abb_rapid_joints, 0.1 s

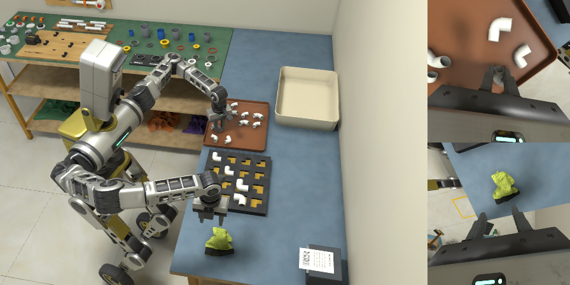R joints 118 17 -119 69 -58 82 -62, 533 -109 184, 0 0 -100, 97 26 0, 55. L joints 113 100 -121 118 -98 84 -25, 298 443 30, 0 0 -100, -70 -72 0, 21. Torso joints 360. Base. Camera 855 -704 1292, -31 61 -73, 90 44 -2
T_ROB_R: MoveAbsJ [117.6,17.0,-119.1,68.7,-57.8,82.4,-62.2], vmax, fine, tool0;
T_ROB_R: g_MoveTo 54.7;
T_ROB_L: MoveAbsJ [112.5,100.2,-120.9,118.0,-97.7,84.3,-24.8], vmax, fine, tool0;
T_ROB_L: g_MoveTo 21.1;
Set_torso [360.3];
Set_base [0.0,0.0,0.0];

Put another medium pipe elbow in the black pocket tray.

T_ROB_L: MoveAbsJ [113.8,100.4,-116.9,118.6,-95.5,89.1,-24.8], vmax, fine, tool0;
T_ROB_L: g_MoveTo 0.1;
